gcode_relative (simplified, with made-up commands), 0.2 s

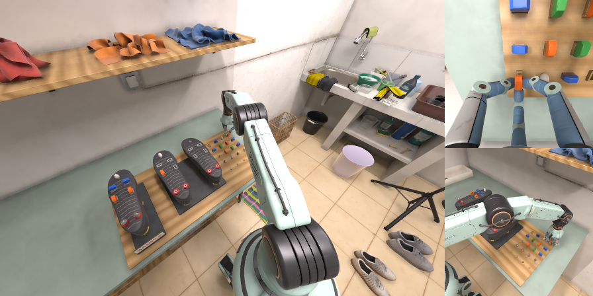R 605 -308 47, 1 0 -100, 50 87 0, 8, tips 0 -13 145, 10 6 145, -10 5 144. Base. Camera 35 163 714, 53 -40 -75, -60 -80 0

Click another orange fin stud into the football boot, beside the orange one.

G91 G1 X-2.1 Y5.6 Z25.6 A0.1 B0.1 C0.0 S0.0
